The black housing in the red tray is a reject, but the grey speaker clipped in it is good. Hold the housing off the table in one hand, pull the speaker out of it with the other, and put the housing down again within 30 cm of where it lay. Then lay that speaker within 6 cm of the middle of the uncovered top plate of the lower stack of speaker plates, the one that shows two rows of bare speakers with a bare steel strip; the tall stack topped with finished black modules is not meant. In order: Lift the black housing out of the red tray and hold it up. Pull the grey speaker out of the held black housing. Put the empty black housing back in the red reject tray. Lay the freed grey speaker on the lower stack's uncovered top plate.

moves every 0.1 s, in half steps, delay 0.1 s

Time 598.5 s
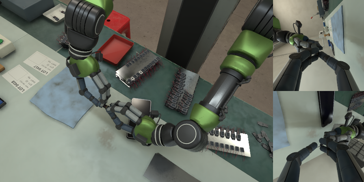C557 R483627321540574446582445485004t500489646i512510647m488510647e506565429 L493629315413494549479594474000t500508644i512493646m488493646e587566348

R500502500492492484500
R500502500490492485500
R498500501490492485500
R498500501494494487500
R499498498497492493500
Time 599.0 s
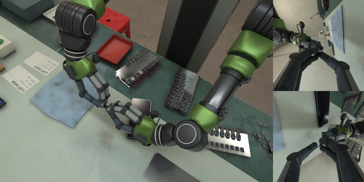C557 R483627321550566445576436492004t500489646i512510647m488510647e506566427 L493629315413494549479594474000t500508644i512493646m488493646e587566348

R501498497499492498500
R503498496500490500500
R504498498501492502500
R504498498502494504500
R504498498503498507500
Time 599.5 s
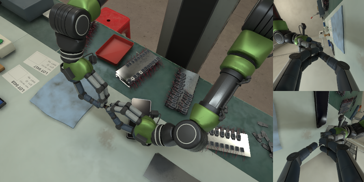C557 R483627321554565447575434496004t500489646i512510647m488510647e505566425 L493629315413494549479594474000t500508644i512493646m488493646e587566348

R504496498504500509500t500500499
R503496501505502511500
R503496501505504511500
R503498501504506514500
R503498501504506514500t500500501
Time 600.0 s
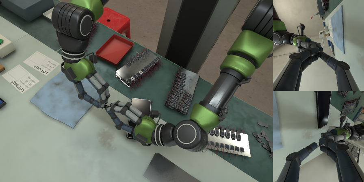C557 R483627320550570449579439494005t500488645i512510647m488510647e505566426 L493629315413494549479594474000t500508645i512493646m488493646e587566348

R501498502504506514500
R501498502505504511500t500501500
R501498502505504511500i500500499
R503498501i500499499
hold
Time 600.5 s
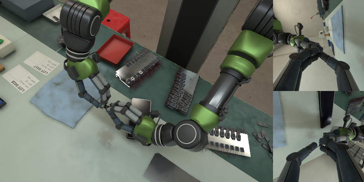C557 R483627321542576450584447489005t500488646i512511647m488510647e505566427 L493629315413494549479594474000t500508645i512493646m488493646e587566348

Rt500502500
hold
hold
hold
Rt500501499i500498500
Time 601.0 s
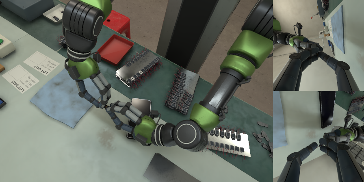C557 R483627321541576450584447489004t500489646i512511646m488510647e505566427 L493629315413494549479594474000t500508645i512493646m488493646e587566348

R501498502501502502500
R501498502502502504500
hold
R502498499500502504500
R502498499500502504500
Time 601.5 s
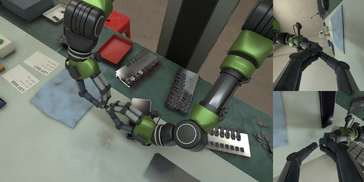C557 R483627321539577450585449488004t500489646i512510647m488510647e505566427 L493629315413494549479594474000t500508645i512493646m488493646e587566348

R503498501501502506500
Lt500495498m500507497
R501500502502502504500
R501500502502502504500
R500500500502502504500
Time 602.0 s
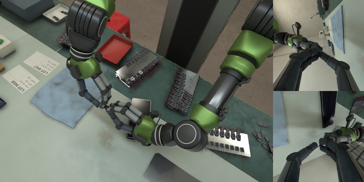C557 R483627321536579450586451486004t500489646i512510647m488510647e505566428 L493629315413494549479594474000t500509645i512494646m488494646e587566348

R503498501502502504500t500502499
R501498502502502504500
R501498502502502504500i500498499
R501500502502502504500 Lt500496499i500503499m500504498
R502500499502502504500
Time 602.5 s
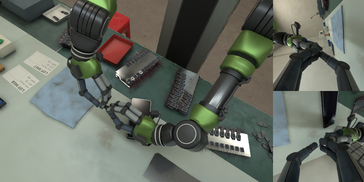C557 R483627321534580451587454484004t500489645i512510647m488510647e504566428 L493629315413494549479594474000t500509645i512494646m488494646e587566348

R502498499502502504500m500499500 Li500502499
R503498501502500504500
R501498502
Rt500501500
R501500502
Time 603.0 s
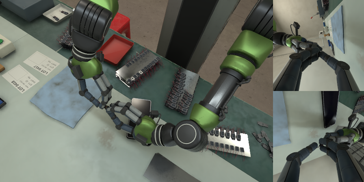C557 R483627321532581451588455484004t500489645i512510646m488510647e504566428 L493629315413494549479594474000t500510645i512494646m488494646e587566348

Ri500499500
hold
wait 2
R500500500499498498500
R500500500497498495500
R500500500497496495500
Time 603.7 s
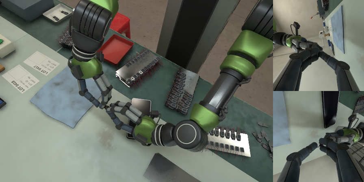C557 R483627321533581452588455484004t500489646i512510647m488510647e504566427 L493629315413494549479594474000t500510645i512494646m488494646e587566348

R501500502497496493500
R501500502497496493500t500502499
R499500503497496493500
R501500502497496495500i500499500
R500500500497496495500 Lt500494497m500503499
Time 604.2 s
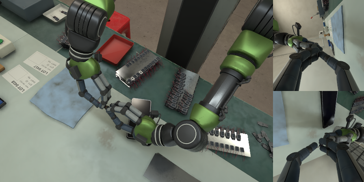C557 R483627321538578451586450487003t500489645i512510647m488510647e505566427 L493629315413494549479594474000t500510645i512494646m488494646e587566348

R500500500497496495500
R498500501497496493500
R501500502497496493500
R501500502497496493500t500501500
R501500502497496495500
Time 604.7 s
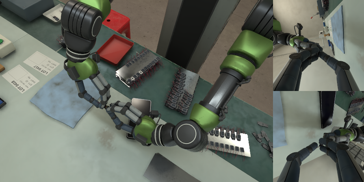C557 R483627320543575450584446491003t500489645i512510647m488510647e505566427 L493629315413494549479594474000t500509645i512493646m488493646e587566348

R499500503497496495500
R501500502497496495500
R500500500497496493500
R500500500497496493500
R500500500497496493500
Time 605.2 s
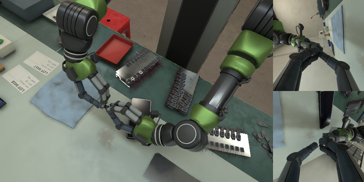C557 R483627320548573450582442494003t500489645i512510647m488510647e505566426 L493629315413494549479594474000t500509645i512493646m488493646e587566348

R501500502497496493500
Rt500500499
R501500502497496495500m500501500
R500500500497496495500
R500500500498496492500
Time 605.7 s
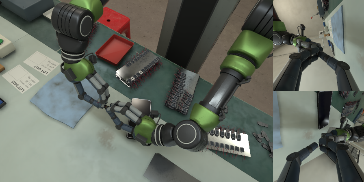C557 R483627321552569450579439497003t500489645i512510647m488510647e505566425 L493629315413494549479594474000t500508645i512493646m488493646e587566348

R500500500498496492500t500500501
R498500501497496493500i500500499
R499498503497496493500
R501498502i500501500
R501500502498498496500
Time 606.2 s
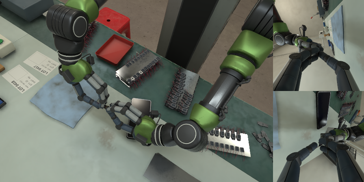C557 R483627320557566451576435501004t500489646i512509646m488510647e504566423 L493629315413494549479594474000t500508645i512493646m488493646e587566348

R501500502
hold
hold
Lt500496499i500504499m500505499
hold
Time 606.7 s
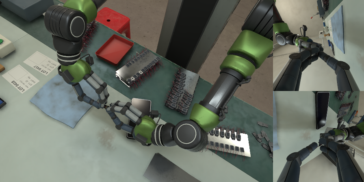C557 R483627320558565451575434501004t500489646i512510646m488510647e504566423 L493629315413494549479594474000t500508645i512493646m488493646e587566348

hold
hold
R503498501501500502500
R503498501502500504500i500500501
hold
R501498502503500505500
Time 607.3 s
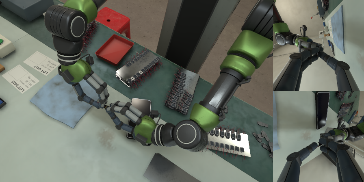C557 R483627320557566451576435501004t500489646i512510647m488510647e504566423 L493629315413494549479594474000t500509645i512493646m488493647e587566348

R501498502503500505500
R501498502503500505500i500500499
R501498502503498505500
R501498502503498505500i500499499
R501498502503500507500
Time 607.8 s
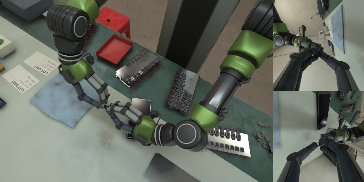C557 R483627321555568453578437500004t500489646i512510646m488510647e504566424 L493629315413494549479594474000t500509645i512493646m488493647e587566348

hold
R503498501503500505500
R503498501503500505500
R503496501503498505500
R501496502503500505500
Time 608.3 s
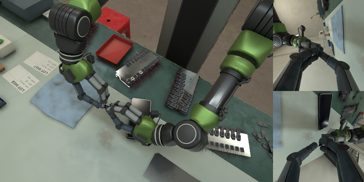C557 R483627321553571454580440499004t500489646i512510646m488510647e504566424 L493629315413494549479594474000t500509645i512493646m488493647e587566348

R501498502503500505500
R501498502503500507500
hold
R501498502503500507500
R501498502503500505500t500500499m500499500
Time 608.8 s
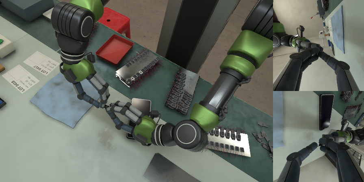C557 R483627321550574456582443498004t500489646i512510646m488510647e504566424 L493629315413494549479594474000t500509645i512493646m488493647e587566348

R501498502504500505500
R501498502504500505500
R501498502503498505500
R501498502503498505500t500501500
R502498504503500505500
